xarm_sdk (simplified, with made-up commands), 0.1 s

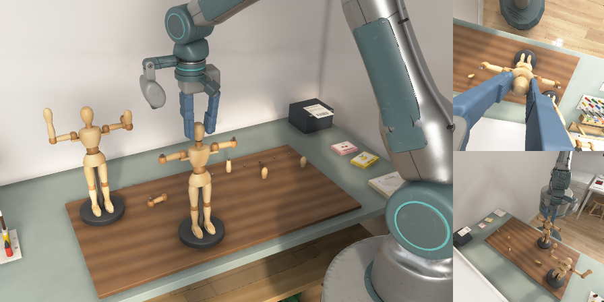R 475 312 314, 0 1 -100, -18 98 1, 29. Camera -488 466 844, 83 -20 -51, -23 -97 0
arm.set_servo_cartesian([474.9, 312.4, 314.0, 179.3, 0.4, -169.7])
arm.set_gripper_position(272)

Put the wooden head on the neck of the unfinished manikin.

arm.set_servo_cartesian([482.5, 311.1, 312.5, 178.9, 0.8, -200.7])
arm.set_gripper_position(218)
